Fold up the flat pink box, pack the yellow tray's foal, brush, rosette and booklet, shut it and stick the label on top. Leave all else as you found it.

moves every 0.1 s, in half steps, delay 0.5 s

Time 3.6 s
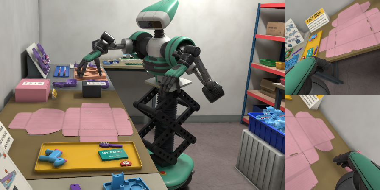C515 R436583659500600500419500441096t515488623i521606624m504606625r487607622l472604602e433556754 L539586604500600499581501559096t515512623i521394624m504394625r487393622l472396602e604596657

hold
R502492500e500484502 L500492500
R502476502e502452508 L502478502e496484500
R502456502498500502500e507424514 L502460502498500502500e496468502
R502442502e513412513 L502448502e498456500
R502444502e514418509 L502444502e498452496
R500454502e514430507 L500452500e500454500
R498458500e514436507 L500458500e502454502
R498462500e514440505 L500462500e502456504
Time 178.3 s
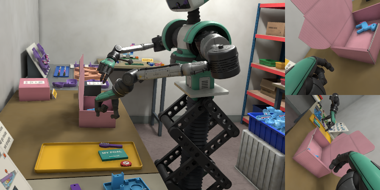C515 R454590657467589468501466406050t515514624i524579625m507580626r490540566l479539559e531543747 L469601538491600504585510448037t516484607i521408626m506456574r490460565l478460559e569533496

L520506415506540504500i500497500
L520506413506540504500i500496499
L520506417504538504500i500495499e436524509
L513502445502526502500
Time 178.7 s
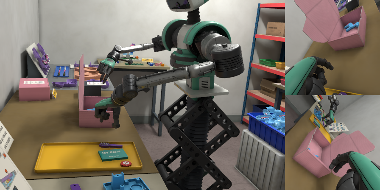C515 R453590657467589468501466406050t515514624i524579625m507580626r490540567l479539559e531543747 L473602520491599511567514428039t516484607i521404626m506456574r490460565l478460559e571532496

Li500497499
Li500496498
hold
L500500500i500496499
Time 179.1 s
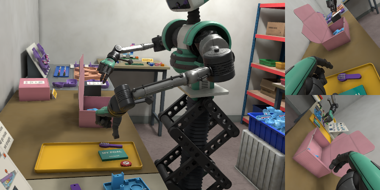C515 R453590657467589468501466406050t515514624i524579625m507580626r490540567l479539559e531543747 L477603505491598517547520414041t516484607i521400626m506456574r490460565l478460559e563537497

L500502498500500500500i501494498
Li501493497
hold
L500498502
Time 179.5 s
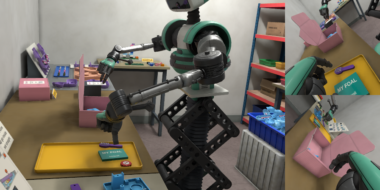C515 R453590657467589468501466406050t515514624i524579625m507580626r490540567l479539559e531543747 L480604496492598521533522408043t516484607i521395624m506456574r490460565l478460559e558539498

hold
hold
hold
hold
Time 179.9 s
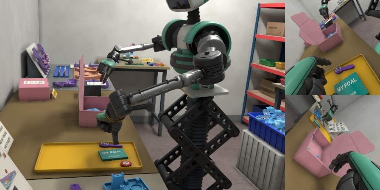C515 R453590657467589468501466406050t515514624i524579625m507580626r490540567l479539559e531543747 L480604496493598521533522408047t516484607i522387621m506456574r490460565l478460559e557539498

hold
L500528498498500500500
L500556498496500498500
L500570500
L498566498496500498500
L500554498
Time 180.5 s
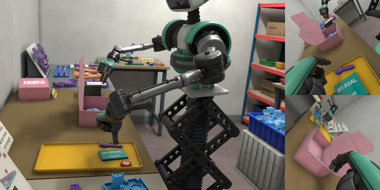C515 R453590657467589468501466406050t515514624i524579625m507580626r490540567l479539559e531543747 L480604496493598520533522408048t516484607i522386621m506456574r490460565l478460559e558539498

L500538500
L500520502
L500506500
hold
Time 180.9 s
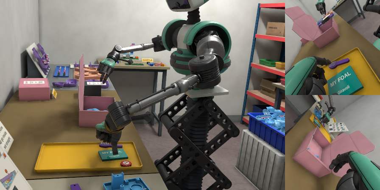C515 R453590657467589468501466406050t515514624i524579625m507580626r490540566l479539559e531543747 L480615495494598519533520408048t516484607i522386621m506456574r490460565l478460559e555542500

hold
L500502500
hold
hold
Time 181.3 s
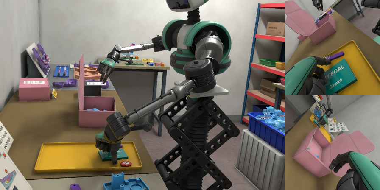C515 R453590657467589468501466406050t515514624i524579625m507580626r490540566l479539559e531543747 L479622495494598517533518407048t516484607i522386621m506456574r490460565l478460559e551547502

L500504500i499507503
Li500507503
hold
hold
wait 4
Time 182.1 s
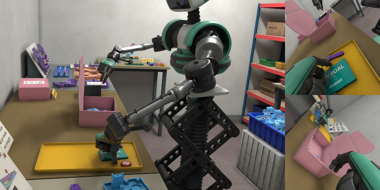C515 R454590657467589468501466406050t515514624i524579625m507580626r490540566l479539559e531543747 L479622495494598517533518407044t516483607i521392623m506456574r490460565l478460559e551547502

hold
Li500498499
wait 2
Li500495498
Li500494498
hold
Li500498499
Li500503501
Li500505502
Li500506502
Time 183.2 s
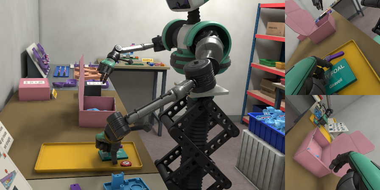C515 R454590657467589468501466406050t515514624i524579625m507580626r490540566l479539559e531543747 L479622495494598517533518407043t516483607i522394624m506456574r490460565l478460559e551547502

Li500504501
Li500501500
Li500501500
Li500505501
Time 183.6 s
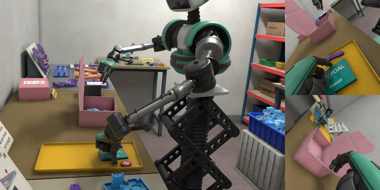C515 R454590657467589468501466406050t515514624i524579625m507580626r490540566l479539559e531543747 L479622495494598517533518407045t516483607i522392623m506456574r490460565l478460559e551547502

hold
Li499507501
Li499508501
Li499510502
Li499513502
Li500513502
hold
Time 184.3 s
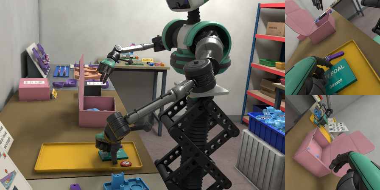C515 R454590657467589468501466406050t515514624i524579625m507580626r490540566l479539559e531543747 L479622495494598517533518407041t516483607i522398625m506456574r490460565l478460559e551547502

L502504498
Li499510501
Lt500499500
hold
Li500509501
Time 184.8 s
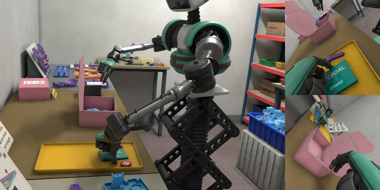C515 R454590657467589468501466406050t515514624i524579625m507580626r490540566l479539559e531543747 L479622496494598518533519407040t516484607i521403626m506456574r490460565l478460559e551547502

Li500512501
hold
hold
hold
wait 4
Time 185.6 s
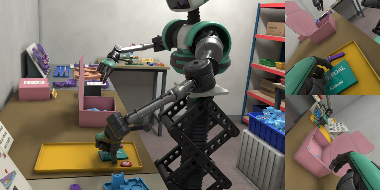C515 R453590657467589468501466406050t515514624i524579625m507580626r490540567l479539559e531543747 L479622496494598518533519407039t516484607i521404626m506456574r490460565l478460559e551547502

Li500510501
hold
hold
Li500511501
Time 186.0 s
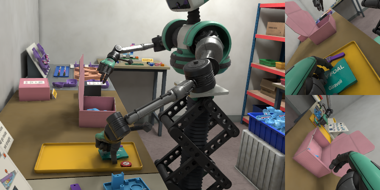C515 R454590657467589468501466406050t515514624i524579625m507580626r490540566l479539559e531543747 L479622496494598518533519408038t516484607i521405626m506456574r490460565l478460559e551547502

hold
hold
hold
hold
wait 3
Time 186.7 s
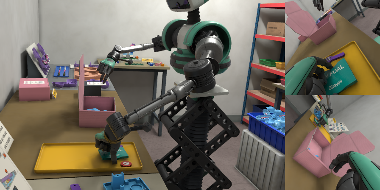C515 R453590657467589468501466406050t515514624i524579625m507580626r490540566l479539559e531543747 L479622496494598518533519408038t516484607i522406626m506456574r490460565l478460559e551547502

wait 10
L502500498
L502492498
L502476498
L500464498
L500472498
Lt500499500i499505500
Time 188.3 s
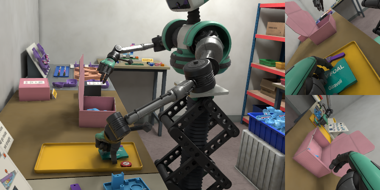C515 R453590657467589468501466406050t515514624i524579625m507580626r490540567l479539559e531543747 L479622496494598518533520408038t516484607i522406626m506456574r490460565l478460559e551547502

Li499506500
L500500500
L500492502
L498454508500496500500
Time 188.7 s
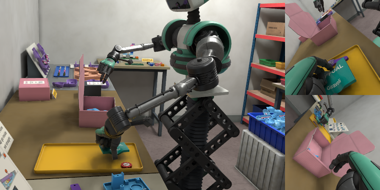C515 R453590657467589468501466406050t515514624i524579625m507580626r490540567l479539559e531543747 L479617495494598517533519407035t516484607i522412627m506456574r490460565l478460559e553545501

L495418518500492502500
L490422541500482502500
L483446565502472502500
L480472583502466502500
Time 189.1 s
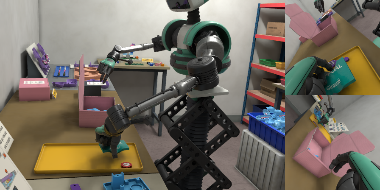C515 R453590657467589468501466406050t515514624i524579625m507580626r490540567l479539559e531543747 L479616495494598518533518407034t516484607i521414626m506456574r490460565l478460559e554544501

L478488589502462502500
L476496591502460502500
L476498589502460502500
L476498589502460502500
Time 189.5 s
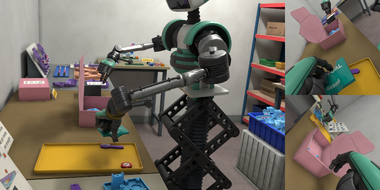C515 R454590657467589468501466406050t515514624i524579625m507580626r490540567l479539559e531543747 L478603501492598516541518411034t516484607i521415626m506456574r490460565l478460559e561538498

L476498589502462502500
L478498583502466502500
L479496575502468502500
L481496571502470502500e478506501
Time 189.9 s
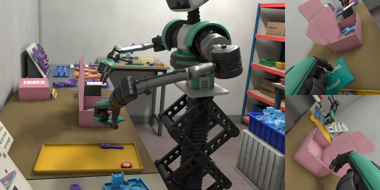C515 R453590657467589468501466406050t515514624i524579625m507580626r490540566l479539559e531543747 L472600519486598514564520425034t516484607i521415626m506456574r490460565l478460559e570533496

L483496569500470502500e474506501
L483496567500470502500
L479498573500468502500
L476498581500464502500
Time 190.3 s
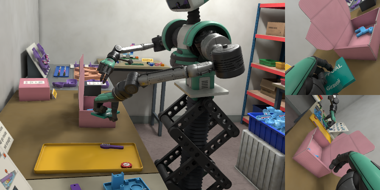C515 R453590657467589468501466406050t515514624i524579625m507580626r490540567l479539559e531543747 L467600537482598511581521445034t516484607i521415626m506456574r490460565l478460559e572532496

L472494587500460504500
L472494587500458504500
L472494587500458504500
L474496587500460504500e403562559
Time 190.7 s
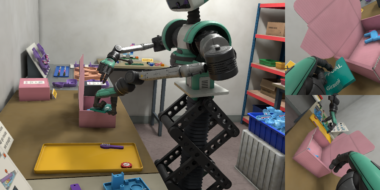C515 R453590657467589468501466406050t515514624i524579625m507580626r490540566l479539559e531543747 L464599552479597507590522463034t516484607i521415626m506456574r490460565l478460559e567534497

L479520573500468502500
L486554549500478500500
L493586524
L500600508500496502500
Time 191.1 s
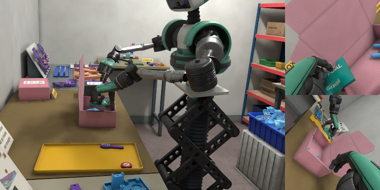C515 R453590657467589468501466406050t515514624i524579625m507580626r490540567l479539559e531543747 L458598570476597502596524490034t516484607i521415626m506456574r490460565l478460559e552545501

L504584502e507526514
L502554500
L500524498
L502510498
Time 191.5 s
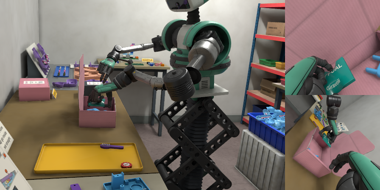C515 R453590657467589468501466406050t515514624i524579625m507580626r490540567l479539559e531543747 L454605583475597497596525510034t516484607i521415626m506456574r490460565l478460559e536558513

hold
hold
L500500500
hold
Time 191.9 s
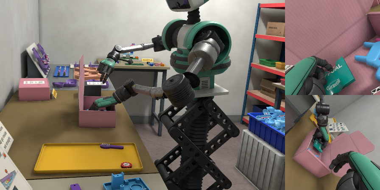C515 R453590657467589468501466406050t515514624i524579625m507580626r490540567l479539559e531543747 L454620584474597497596526511034t516484607i521415626m506456574r490460565l478460559e537564517

hold
Li500499501
Li499502501
Li498505501
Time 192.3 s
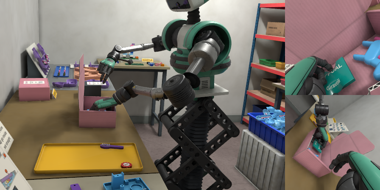C515 R453590657467589468501466406050t515514624i524579625m507580626r490540567l479539559e531543747 L454621583474596497596526511034t516484607i521415626m506456574r490460565l478460559e537564517

Li498506501
Li499505501
Li500502501
Li502498500
hold
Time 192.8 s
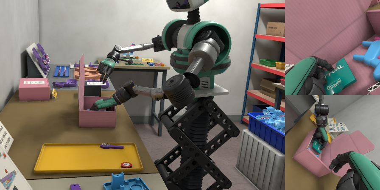C515 R453590657467589468501466406050t515514624i524579625m507580626r490540566l479539559e531543747 L454621583474597497596526511035t516484607i521412627m506456574r490460565l478460559e537565517

hold
Li499503501
Li497506501
Li496506501
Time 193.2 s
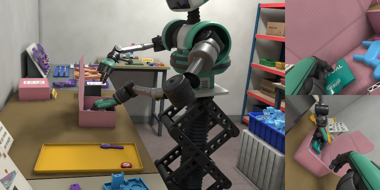C515 R453590657467589468501466406050t515514624i524579625m507580626r490540567l479539559e531543747 L454621583474597497596526511034t516484607i519413628m506456574r490460565l478460559e537565517

hold
hold
Li502501500
hold
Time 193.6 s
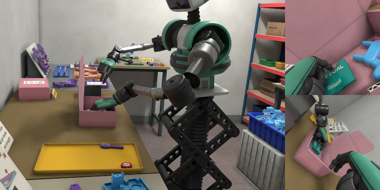C515 R453590657467589468501466406050t515514624i524579625m507580626r490540566l479539559e531543747 L454621583474597497596526511037t516484607i521408628m506456574r490460565l478460559e537565517

hold
hold
Li500501500
Li500490498
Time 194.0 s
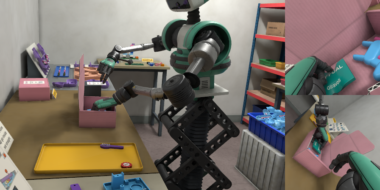C515 R453590657467589468501466406050t515514624i524579625m507580626r490540567l479539559e531543747 L454621583474597497596526511036t516484607i517411628m506456574r490460565l478460559e537565517

Li501490498
Li501490498
Li501490497
Li501493498
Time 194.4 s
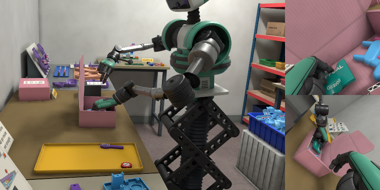C515 R453590657467589468501466406050t515514624i524579625m507580626r490540567l479539559e531543747 L454621583474597497596526511035t516484607i519412628m506456574r490460565l478460559e537565517

Li500499500
Lt500501500i500498499
Li500496498
hold
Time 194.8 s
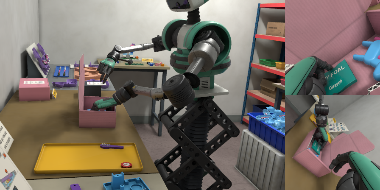C515 R453590657467589468501466406050t515514624i524579625m507580626r490540566l479539559e531543747 L454621583474597497596526511039t516484607i520403627m506456574r490460565l478460559e537565517

Li501500500
Li500504501
L500496500i500503501
L500478502
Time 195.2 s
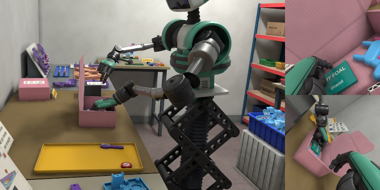C515 R453590657467589468501466406050t515514624i524579625m507580626r490540566l479539559e531543747 L454621583474596497596526511041t516483607i520399626m506456574r490460565l478460559e537565517

L500462502i500501501
L500468502i500500501
Li500498499
Li500496498
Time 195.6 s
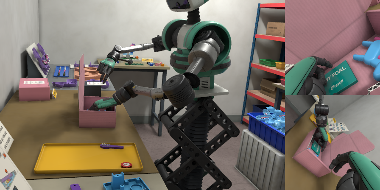C515 R453590657467589468501466406050t515514624i524579625m507580626r490540567l479539559e531543747 L454621583474597497596526511042t516484607i521398625m506456574r490460565l478460559e537565517

hold
L500492500
L498456500
L500418498500502498500
